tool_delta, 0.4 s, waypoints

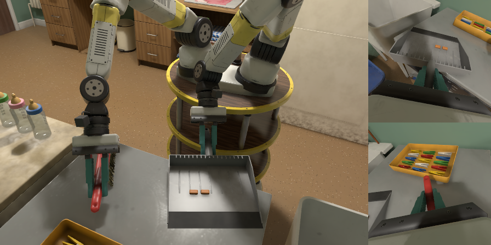R -197 564 449, 9 71 -70, -99 0 -13, 22. L 96 590 633, 2 70 -71, -100 0 -2, 22. Camera 1475, 2 60 80, 100 -4 0

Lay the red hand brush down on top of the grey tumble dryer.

R500500500500499501528 L500500500500499500528
